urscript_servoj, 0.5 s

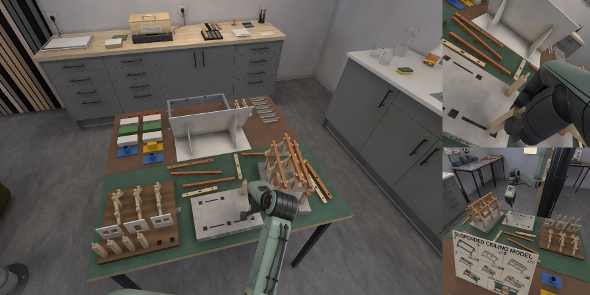R joints -24 2 120 18 -87 -24, 474 265 117, 2 4 -100, 61 79 4, 3, tips 20 39 148, 22 69 150, 8 54 76, -14 51 67. Torso joints 751. Base. Head 44 45. Camera 89 57 863, 50 49 -71, 70 -71 0
servoj([-0.4174, 0.0406, 2.0983, 0.3179, -1.5225, -0.4120])
rq_move(248)
set_thumb([0.020, 0.039, 0.148])
set_index([0.022, 0.069, 0.150])
set_middle([0.008, 0.054, 0.076])
set_ring([-0.014, 0.051, 0.067])
set_torso([0.751])
set_base([0.000, 0.000, 0.0000])
set_head([0.7745, 0.7930])

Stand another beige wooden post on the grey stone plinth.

servoj([-0.3949, 0.0546, 2.0804, 0.3238, -1.5232, -0.4366])
rq_move(255)
set_thumb([0.021, 0.053, 0.143])
set_index([0.024, 0.055, 0.145])
set_ring([-0.014, 0.050, 0.067])
set_base([0.000, 0.000, -0.0003])
